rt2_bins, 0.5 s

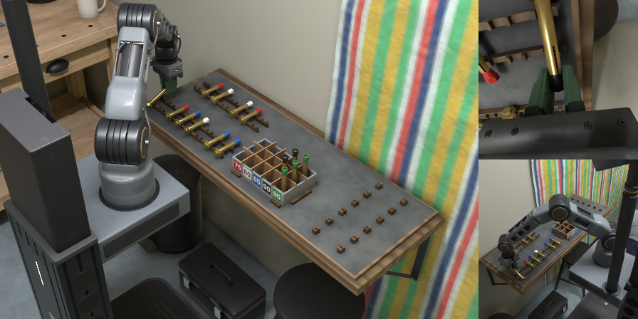R 455 354 62, 0 0 -100, 1 100 0, 15. Base. Camera -535 -1077 1216, 51 56 -65, 74 -67 1

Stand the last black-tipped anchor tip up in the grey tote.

0 65 129 157 127 128 128 216 128 128 128
